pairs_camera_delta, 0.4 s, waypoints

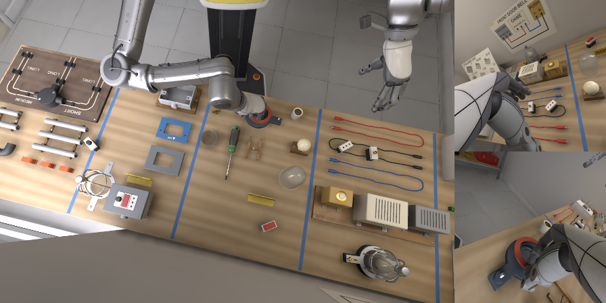R 84 -139 857, -4 27 96, 99 -15 8, 0, tips 18 42 122, 19 62 124, 7 48 70, -11 45 62. L 414 -181 678, -2 28 96, -28 -93 26, 104, tips 9 10 133, 25 -112 135, 6 -113 135, -11 -113 131. Base. Camera 1675, 2 -27 -96

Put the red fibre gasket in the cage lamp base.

R: position x=+2 y=+0 z=+4 rotation rx=+1.2 ry=-4.1 rz=+1.9 thumb thumb_x=+1 thumb_y=+5 thumb_z=-2 index index_x=+1 index_y=-5 index_z=-2 middle middle_x=+0 middle_y=+0 middle_z=+0 ring ring_x=+0 ring_y=-1 ring_z=+1 | L: position x=+0 y=+0 z=+0 | base forward=+0 left=+0 turn_left=+0.0
